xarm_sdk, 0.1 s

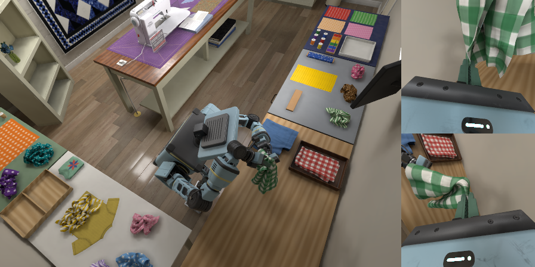R 541 -47 549, 68 31 -66, 72 -16 67, 4. L 596 51 296, 61 -79 11, -64 -57 -52, 3. Base. Camera 568 -606 1576, -33 46 -82, 87 49 -8
right.set_servo_cartesian([541.4, -47.4, 549.4, 134.4, -19.4, 96.3])
right.set_gripper_position(29)
left.set_servo_cartesian([595.8, 51.3, 295.8, -78.4, -57.9, -152.1])
left.set_gripper_position(20)
base.move(0.0, 0.0, 0.0)

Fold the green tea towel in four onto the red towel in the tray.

right.set_servo_cartesian([541.3, -47.5, 549.6, 134.3, -19.4, 96.3])
right.set_gripper_position(40)
left.set_servo_cartesian([594.8, 58.2, 309.6, -79.9, -56.5, -150.1])
left.set_gripper_position(29)
